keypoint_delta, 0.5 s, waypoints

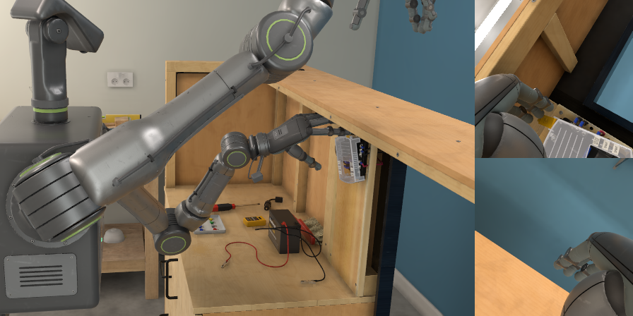R 302 30 1209, 0 100 0, 98 0 19, 114, tips 18 -13 147, 25 124 148, 5 125 149, -15 125 145, -33 123 122. L 253 355 1476, 89 34 30, -44 82 37, 114, tips 18 13 147, 25 -124 148, 4 -125 149, -15 -125 145, -33 -123 122. Camera 759, 1 25 97, 100 -3 0

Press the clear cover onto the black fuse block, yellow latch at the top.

R500500500 L509493505504518460497496522t500500500i500500500m500500500r500500500l500500500
